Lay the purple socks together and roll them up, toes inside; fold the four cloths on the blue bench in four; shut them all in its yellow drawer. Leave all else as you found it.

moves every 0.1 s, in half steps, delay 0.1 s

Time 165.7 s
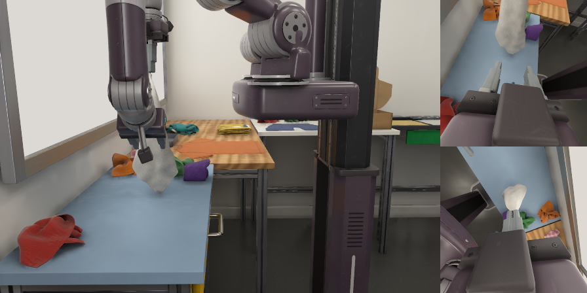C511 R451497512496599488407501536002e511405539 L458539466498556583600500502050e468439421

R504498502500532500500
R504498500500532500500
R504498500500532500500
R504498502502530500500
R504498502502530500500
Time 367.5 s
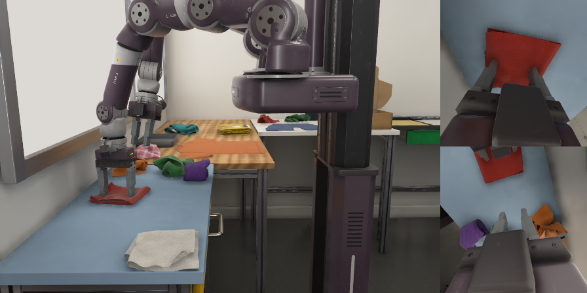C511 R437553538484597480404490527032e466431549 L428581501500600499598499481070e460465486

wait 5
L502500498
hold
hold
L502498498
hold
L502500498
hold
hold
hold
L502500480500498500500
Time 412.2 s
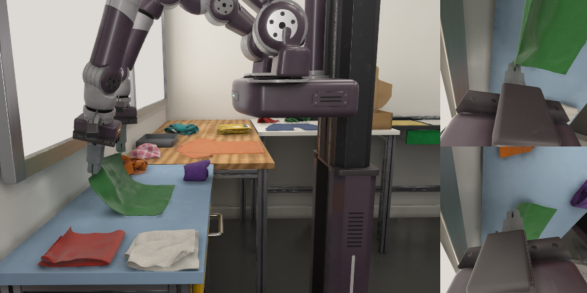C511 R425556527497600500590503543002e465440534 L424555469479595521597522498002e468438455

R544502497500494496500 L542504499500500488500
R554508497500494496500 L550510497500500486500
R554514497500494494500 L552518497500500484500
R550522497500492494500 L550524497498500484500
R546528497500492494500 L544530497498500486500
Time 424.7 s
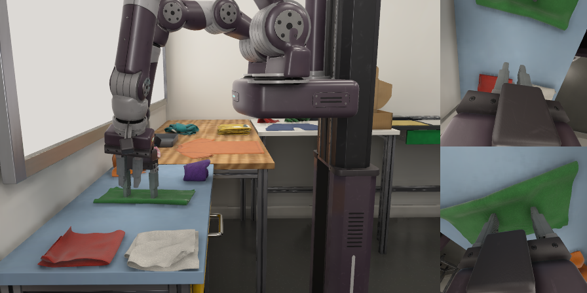C511 R443582498500600499402500521070e466460511 L448559453487595528599514498022e477439441

R502500502500498498500
hold
hold
R506480502500498500500
R508466504500496500500
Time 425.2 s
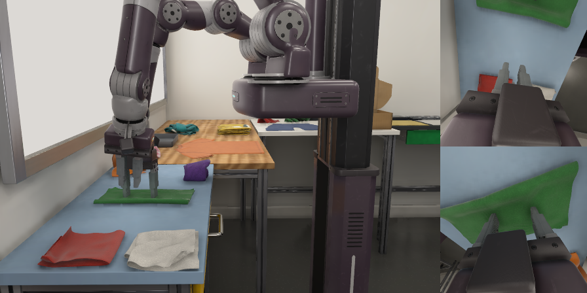C511 R444582499500600500402500519070e467459511 L448559453487595528599514498022e477439441

R506474504
R504490502
hold
hold
R516492508500498500494 L516504516498500498508
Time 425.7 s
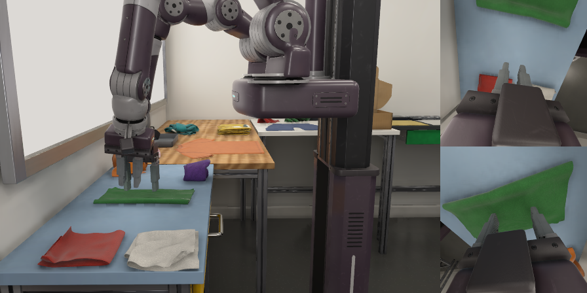C511 R444578499500600500401500517070e467456511 L448559453487595528599514498022e477439441

R530486516500498502500 L533510534496500496500
R544480523500496504494 L547514547496500496500
R552476527500496504500 L555518557496500494500
R556478525500496504494 L559520561494502494500
R558484523500494502500 L557524561494502494500
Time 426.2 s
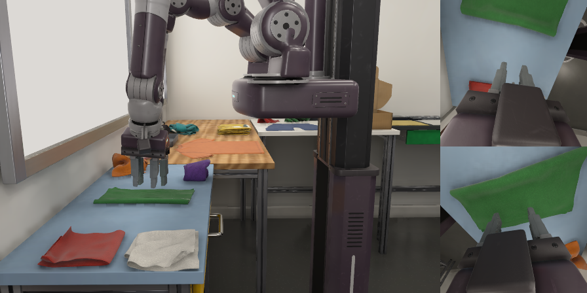C511 R454573504497600499401497514052e472448512 L458563464491597524600509498030e481441451

R560496521498494502494 L551530559496502496500
R564508517498494504500 L545534557496502498500
R564516515500494504494 L545538559494502500500
R564520515502496502500 L543538557494502500500
R554518511500496502494e548520509 L533530546
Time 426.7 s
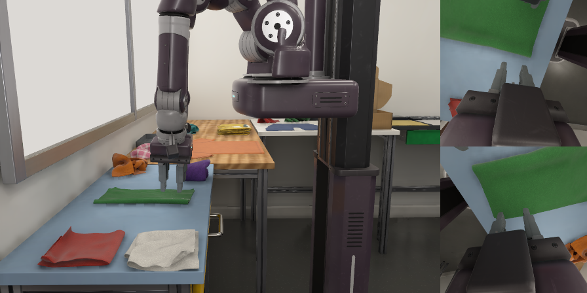C511 R470574508494600498401495509040e489450518 L471573480494598519600507495030e489450466

R538514507 L520520530498502500500
R522508504 L508510516
R508502502
hold
hold
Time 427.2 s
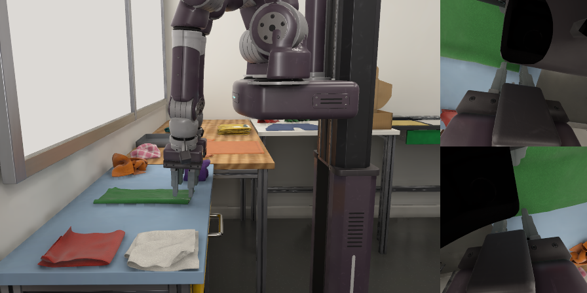C511 R476577509494600497400494507034e492452519 L475577486495598517600507494030e492452470

R504504502 L502504500
R504510500 L502510500
R506516500 L502516502502500502500
R506520500500498500500 L502518502
R506516500 L504514500
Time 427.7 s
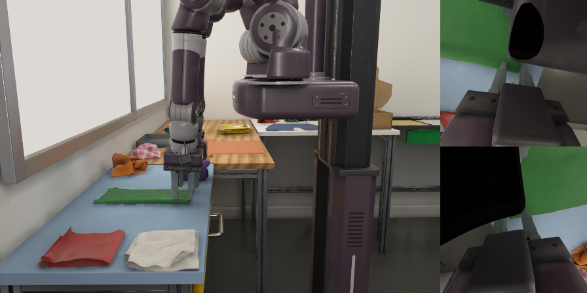C511 R477580509494600497400494507034e493455519 L475580486494598518600507494030e492456469

R506510500 L502508500e490508504
R504504500
L502500500
L502500500
hold
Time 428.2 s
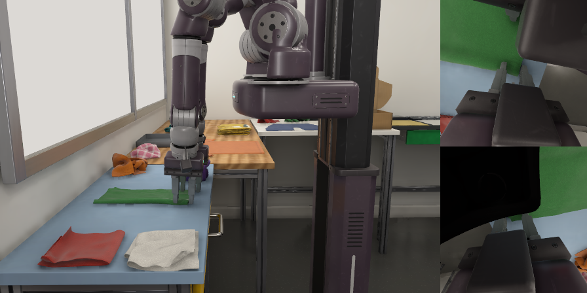C511 R478582509494600497400494507034e493457519 L475582486494598518600507494030e491457470

hold
R500502500 L502502500
R500504500 L502504502
R500504500 L500504502
R502504500
hold
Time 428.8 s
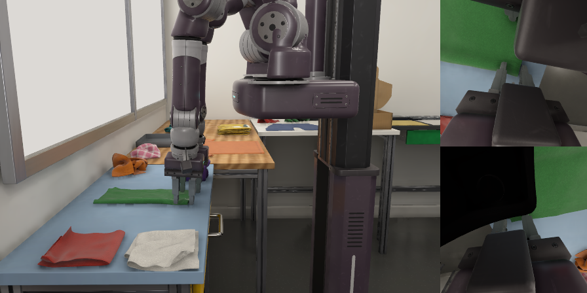C511 R478583509494600497400494506034e493457519 L475582486494598518600507494030e491458470

hold
hold
R500502500500500500497 L500502502502500500497
R496502500 L498502502
R492502500498500500497 L494502502500500502497
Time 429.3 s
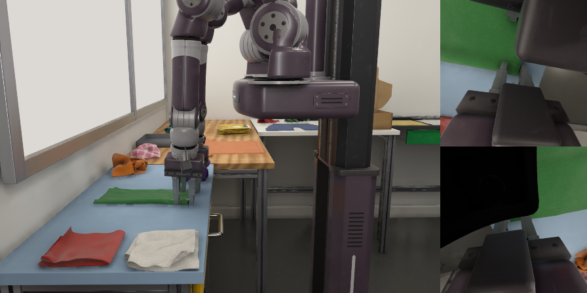C511 R478583509494600498400494506031e493457519 L476582486495598518600506494028e490458470

R492502500 L492502502
R494502500500500500497 L488502502500500502497
R494504500
R494502500500500500497 L494500500500500502497
R494502502 L492500500
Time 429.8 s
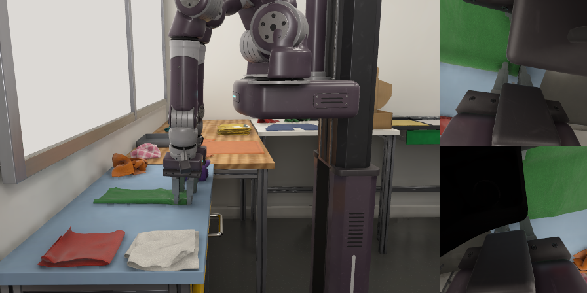C511 R476583509494600497400494506022e491457518 L474582486494598518600507494021e489458470

R496502502500502500497 L494502500500500502497
hold
R500504500500500500497 L498502500500500500497
hold
R500502502500500500497 L500500500500500502497
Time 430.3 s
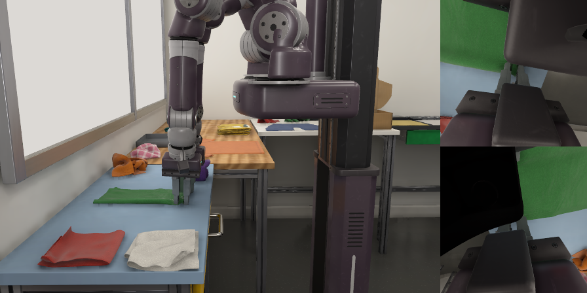C511 R475583509493600497400494507016e491457519 L474582486495598518600507494016e489458470

hold
R502504500500500498497 L500502500500500500497
hold
R502504502500500500497
L500500500500500500497
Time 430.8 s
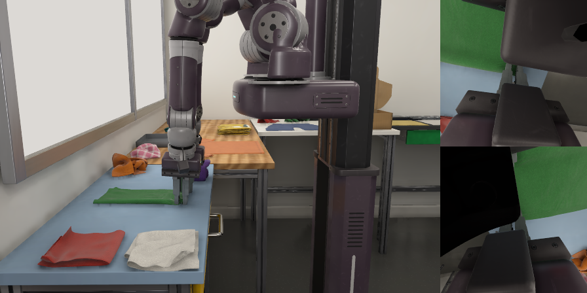C511 R474583509493600497400494507007e491457519 L473582486494598518600507495011e489458470

R504504502500500500497
hold
hold
L502502500500500500497
R502502502502500498497
L502502500500500500497
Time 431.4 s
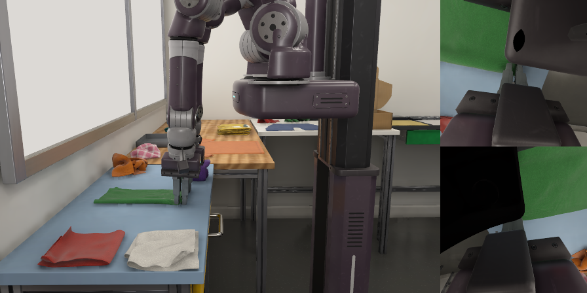C511 R474582509493600497400493507002e491457519 L473582486494598518600507495009e489458470

L500502500
R502504502500500500504
hold
hold
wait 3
R500498502 L500498500
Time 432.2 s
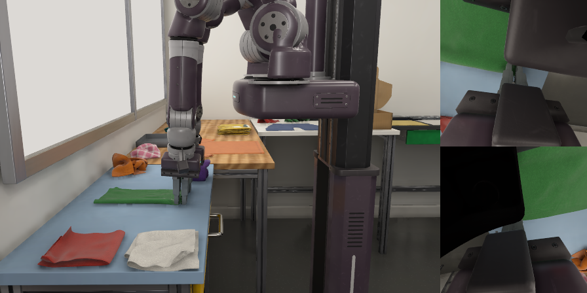C511 R474582509493600497400494507003e491457519 L473582486494598518600507495009e489458470

R496492502500500498500 L498492500500500498500
R494486500 L494486500500500496500
R492482500500502498500 L492482500
R492480500500502496500 L492480500500502498500
R494482502 L494482502500502496500
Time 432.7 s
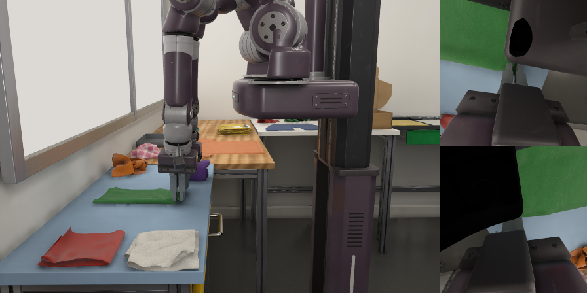C511 R472579509496600497400496507002e486453517 L471579486496598518600505494009e485454471

R496486502 L496486502
R498490500 L498490502500500498500
R500494500
L502498500
hold
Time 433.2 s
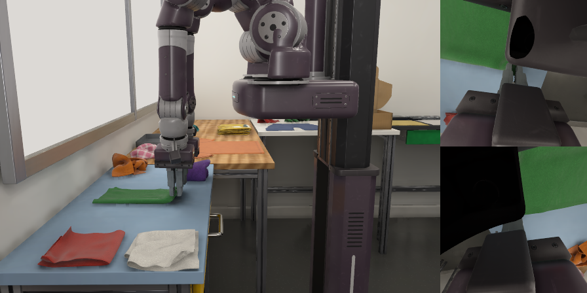C511 R471577509496600497400496507002e484451517 L470577486498598518600503494009e483452471

hold
R492486500498500500500 L490486500
R480472502 L476472502
R468462502496500500500 L464462503500500502500
R458456503496498502500 L458458503
R452454503496498502500 L452456505500500502500
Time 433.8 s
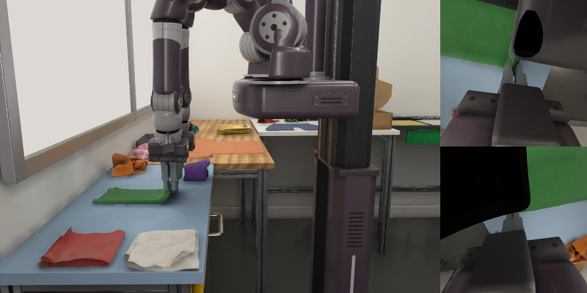C511 R466570509496600495400496507002e477443518 L464570487497598518600504494009e477444471

R450458503496500502500 L450460505
R454470503496500502500 L454470503500502502500
R458480501496500502500 L458480503
R462484501496500502500 L460482505500500502500
R458492503496500502500 L458492505
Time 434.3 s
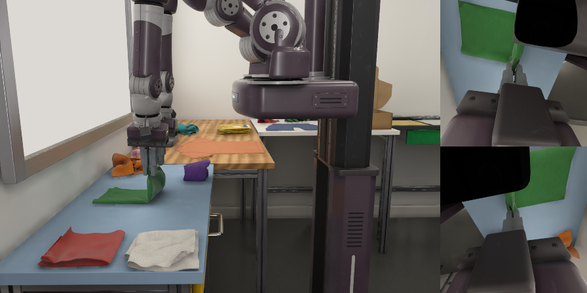C511 R453562510494599491400494507003e469436521 L451562488496598518600505493009e469437472

R452500503496500502500e486512518 L452502505500500504500
R446510503496500502500 L446512505
R444522507496500502500 L448524503
R446532505496500502500 L446532505500500504500
R450542503496500504500 L448542505
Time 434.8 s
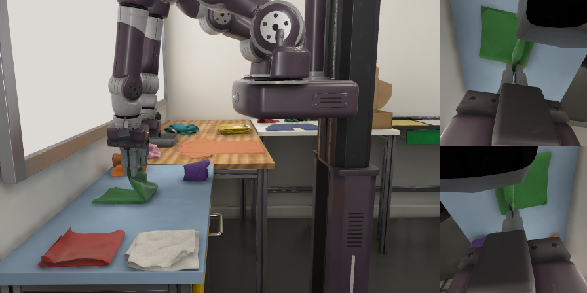C511 R440565511492599487400493507003e463443525 L438565489494598518599507493009e462444472

R458538501 L456540503
R470530500498500502500 L468530500502500504500
R482518500498500502500 L480518502
R494506500
hold
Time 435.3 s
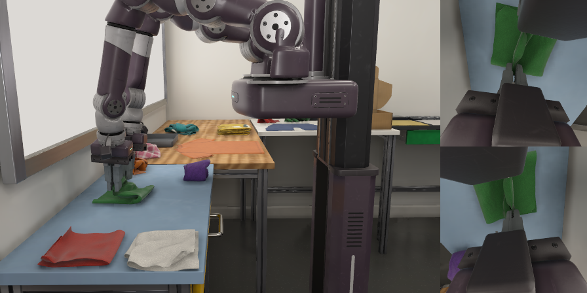C511 R431573512491598485401492507003e460451527 L429574489493598519599509493009e458453471

L502498500
hold
hold
hold
R504500498
hold
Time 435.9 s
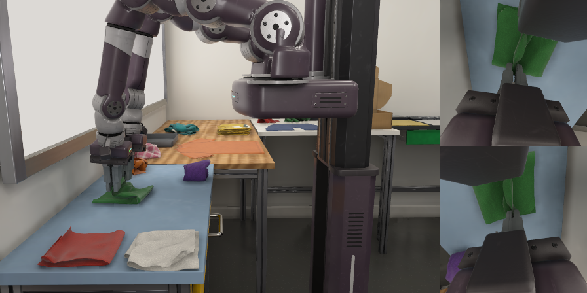C511 R431574512490598485401491507003e460451527 L428574489492598519599509493009e458453471

hold
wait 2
R498504502 L498504500
R494508502498500502500 L492508500
R488512504 L486512500
R482516504498498502500 L482516500
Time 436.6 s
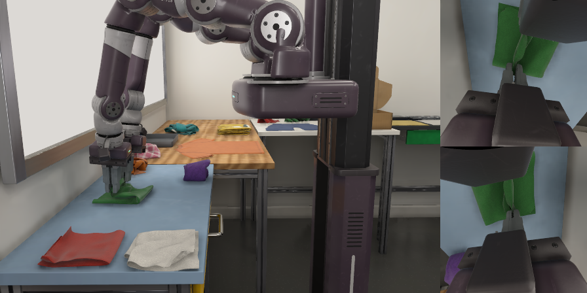C511 R430575512490598484401491507003e459454527 L427575490492598519599509493009e457455471

R482518504 L480518502500498502500
R480516504498500502500 L482516502
R486512502 L486512500
R492506502 L492508500
R498502500500500502500 L496502500
